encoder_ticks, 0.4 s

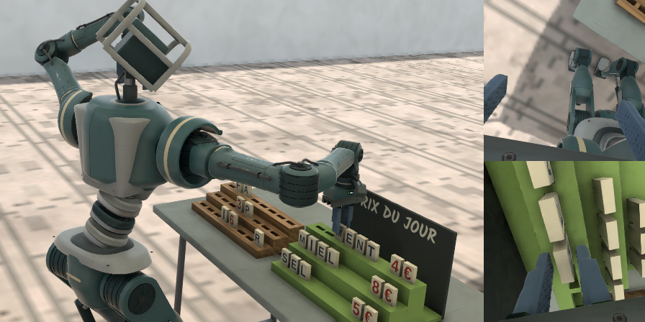R joints 88 92 -88 107 -90 90 -57, 355 -479 154, 0 0 -100, -95 30 0, 25. L joints 156 63 -106 116 136 -115 59, 268 277 434, 1 0 -100, 0 -100 0, 110. Torso joints 386. Base. Camera -1053 -1325 846, 72 62 -31, 66 -75 4
3054,3093,1042,3269,1025,3072,1400,25,3819,2770,843,3367,3598,738,2720,110,386,0,0,2048

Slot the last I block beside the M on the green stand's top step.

3081,3084,1087,3278,1046,3140,1419,25,3819,2770,843,3367,3598,738,2720,110,386,0,0,2048
